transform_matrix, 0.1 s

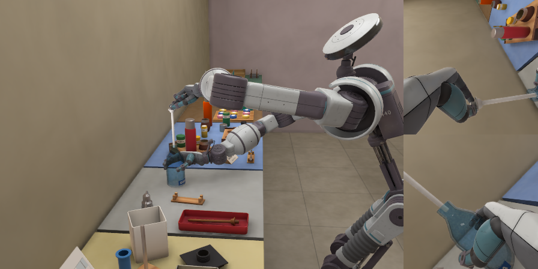R 863 243 99, 20 95 -23, 98 -20 1, 74, tips 25 11 153, 32 105 154, 7 107 155. L 851 224 415, 65 57 -50, -71 69 -15, 1, tips 22 -41 153, 24 -69 155, 9 -56 79. Base. Camera -212 1682 848, 50 -81 -31, -85 -52 -3
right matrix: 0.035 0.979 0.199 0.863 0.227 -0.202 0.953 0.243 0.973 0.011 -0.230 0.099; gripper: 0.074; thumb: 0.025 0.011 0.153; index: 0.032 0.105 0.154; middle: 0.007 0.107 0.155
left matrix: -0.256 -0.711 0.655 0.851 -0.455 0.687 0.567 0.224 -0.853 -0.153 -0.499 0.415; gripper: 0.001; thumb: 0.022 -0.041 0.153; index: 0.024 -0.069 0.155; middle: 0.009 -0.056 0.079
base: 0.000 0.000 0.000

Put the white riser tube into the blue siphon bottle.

right matrix: 0.049 0.980 0.195 0.864 0.226 -0.201 0.953 0.243 0.973 -0.003 -0.231 0.088; gripper: 0.060; thumb: 0.025 0.051 0.147; index: 0.030 0.079 0.152; middle: 0.006 0.094 0.153
left matrix: -0.273 -0.714 0.645 0.857 -0.452 0.687 0.569 0.223 -0.849 -0.136 -0.510 0.392; gripper: 0.000; thumb: 0.026 -0.063 0.146; index: 0.028 -0.049 0.147; middle: 0.009 -0.056 0.078
